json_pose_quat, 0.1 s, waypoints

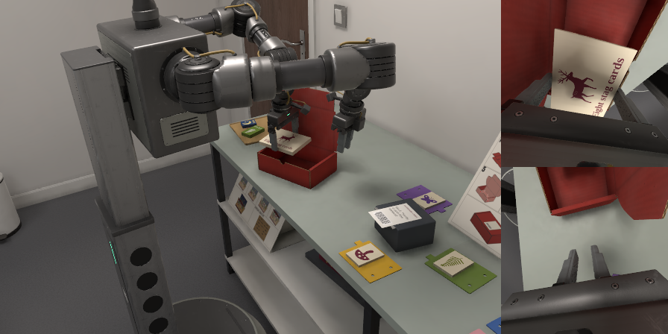R 542 -160 155, -5 16 -99, 95 31 0, 24. L 474 71 111, 9 9 -99, -94 -31 -11, 104. Base. Camera -273 -1158 809, 39 78 -48, 87 -48 -8
{"right": {"position": [0.542, -0.160, 0.155], "rotation": [0.069, -0.584, -0.807, -0.051], "gripper": 0.024}, "left": {"position": [0.474, 0.071, 0.111], "rotation": [0.064, -0.810, 0.582, -0.010], "gripper": 0.104}, "base": [0.000, 0.000, 0.000]}

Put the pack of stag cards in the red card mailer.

{"right": {"position": [0.541, -0.160, 0.155], "rotation": [0.069, -0.581, -0.810, -0.052]}, "left": {"position": [0.488, 0.029, 0.111], "rotation": [0.064, -0.810, 0.583, -0.012], "gripper": 0.102}, "base": [0.000, 0.000, -0.001]}
